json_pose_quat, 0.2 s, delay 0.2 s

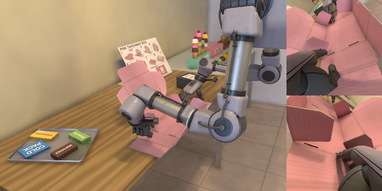R 372 -225 787, 2 0 -100, 49 87 1, 96, tips 17 -27 117, 28 125 114, 5 131 118, -18 122 115, -42 112 96. L 380 246 813, 0 1 -100, -34 94 1, 0, tips 33 -78 96, 30 -143 98, 5 -40 64, -11 -37 59, -27 -36 55. Base. Camera -138 1013 1387, 52 -77 -37, -84 -53 -6
{"right": {"position": [0.372, -0.225, 0.787], "rotation": [0.010, 0.255, 0.967, 0.003], "gripper": 0.096, "thumb": [0.017, -0.027, 0.117], "index": [0.028, 0.125, 0.114], "middle": [0.005, 0.131, 0.118], "ring": [-0.018, 0.122, 0.115], "little": [-0.042, 0.112, 0.096]}, "left": {"position": [0.380, 0.246, 0.813], "rotation": [0.002, -0.173, 0.985, 0.003], "gripper": 0.000, "thumb": [0.033, -0.078, 0.096], "index": [0.030, -0.143, 0.098], "middle": [0.005, -0.040, 0.064], "ring": [-0.011, -0.037, 0.059], "little": [-0.027, -0.036, 0.055]}, "base": [0.000, 0.000, 0.000]}

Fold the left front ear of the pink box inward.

{"right": {"position": [0.367, -0.225, 0.771], "rotation": [-0.001, 0.258, 0.966, -0.011], "thumb": [0.016, -0.017, 0.122], "index": [0.029, 0.125, 0.114], "middle": [0.005, 0.121, 0.124], "ring": [-0.017, 0.121, 0.116]}, "left": {"position": [0.294, 0.291, 0.809], "rotation": [-0.006, -0.282, 0.959, 0.030], "index": [0.030, -0.141, 0.100]}}
